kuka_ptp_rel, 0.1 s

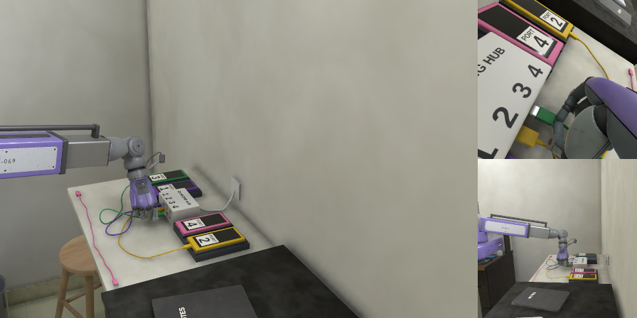R joints -20 77 115 -27 -84 123, 630 125 10, 15 16 -98, -9 -98 -17, 0, tips 18 41 103, 19 55 103, 7 33 70, -8 29 65, -17 31 57. Torso joints 704. Base. Camera 263 -1152 781, 42 82 -39, 89 -45 3

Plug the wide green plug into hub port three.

PTP_REL {A1 0.05, A2 0.02, A3 0.7, A4 -0.01, A5 0.00, A6 -0.05}
